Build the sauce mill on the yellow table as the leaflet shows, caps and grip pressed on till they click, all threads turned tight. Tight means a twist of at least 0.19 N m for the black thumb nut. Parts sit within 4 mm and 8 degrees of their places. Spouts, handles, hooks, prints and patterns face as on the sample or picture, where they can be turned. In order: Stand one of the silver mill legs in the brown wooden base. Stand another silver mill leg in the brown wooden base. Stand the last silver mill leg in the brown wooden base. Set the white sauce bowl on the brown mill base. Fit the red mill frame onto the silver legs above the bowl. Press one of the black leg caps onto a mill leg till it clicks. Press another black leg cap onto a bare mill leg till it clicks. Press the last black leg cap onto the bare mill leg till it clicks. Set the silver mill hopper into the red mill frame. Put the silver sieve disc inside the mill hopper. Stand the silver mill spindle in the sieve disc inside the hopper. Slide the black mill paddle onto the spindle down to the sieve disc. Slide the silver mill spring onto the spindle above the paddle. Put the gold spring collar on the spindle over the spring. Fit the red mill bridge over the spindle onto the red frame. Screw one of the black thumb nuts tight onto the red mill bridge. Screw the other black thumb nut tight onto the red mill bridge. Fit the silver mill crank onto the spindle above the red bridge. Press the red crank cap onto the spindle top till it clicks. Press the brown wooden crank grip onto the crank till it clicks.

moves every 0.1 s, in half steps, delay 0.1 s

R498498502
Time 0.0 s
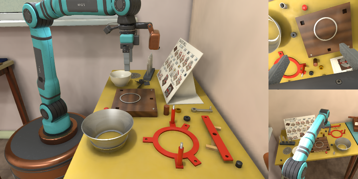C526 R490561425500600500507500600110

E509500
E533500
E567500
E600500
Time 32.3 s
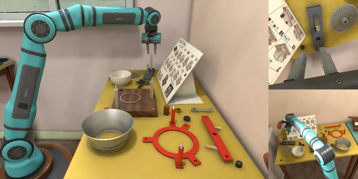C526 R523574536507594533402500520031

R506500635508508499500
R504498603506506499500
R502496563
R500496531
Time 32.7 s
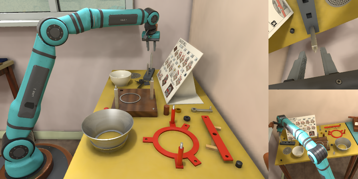C526 R524575555509593535403500524031

hold
R498498502502500500500
R498498500
hold
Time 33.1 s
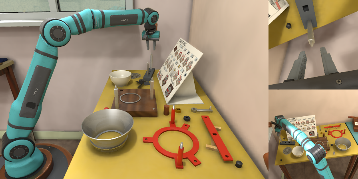C526 R524575556509593536403500524031

R498510500
R500534500
R500562500
R500586500
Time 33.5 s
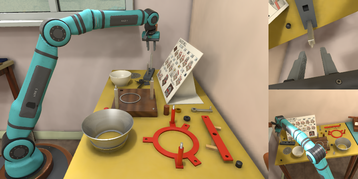C526 R524578557509593536403500524031

R498586500
R498574500
R498548500
R496526499
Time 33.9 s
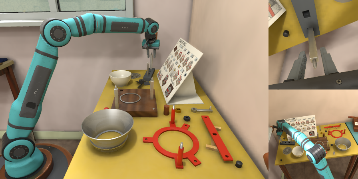C526 R525591557509593536403500524031

hold
hold
hold
R498496500500500500469
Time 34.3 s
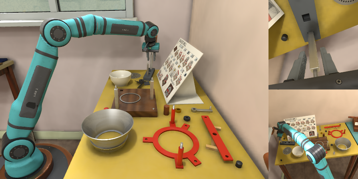C526 R525594557509593536403500524031

hold
hold
hold
hold
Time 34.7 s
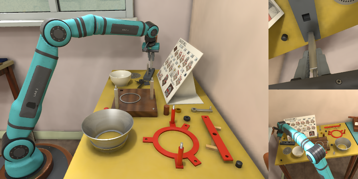C526 R525594557509593536403500524014

hold
R498472498
R498444498
R498402498
R498368498
R498344498
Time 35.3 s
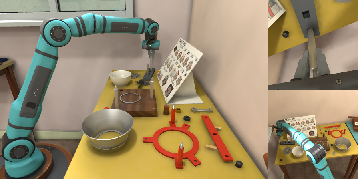C526 R525582557509593536403500524014

R498330498
R498326500
R496324499
R493324495
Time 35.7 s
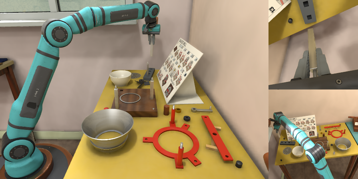C526 R525558557509593536403500524014

R486330482500498500500
R469366447500496500500
R451414410500494500500
R434474378502492500500
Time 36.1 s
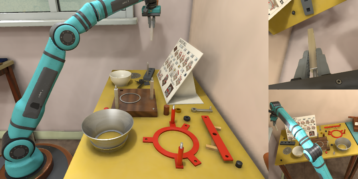C526 R523534553508593536403500523014

R426524365500492500500
R426560363500492500500
R426578364498492500500
R427582363498492500500
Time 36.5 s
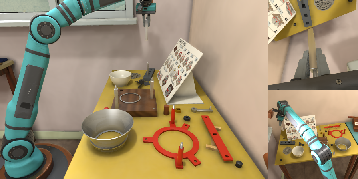C526 R511539529506593537402500518014

R427582361498492500500
R426580362500492500500
R426580361500492500500
R426580363498492500500
